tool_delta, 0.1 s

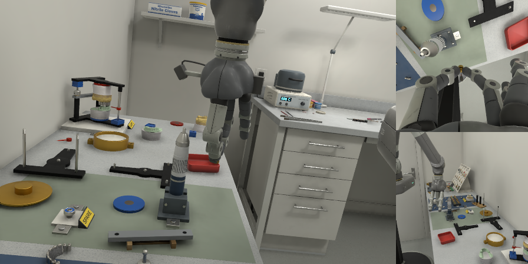R 65 190 601, 2 100 7, 32 -8 94, 3, tips 0 -17 175, 30 111 168, 0 10 177, -30 111 167. Camera 1181, 4 26 96, 99 -13 0

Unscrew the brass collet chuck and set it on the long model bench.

R487510549500500499497t500503499m500495497r500500500
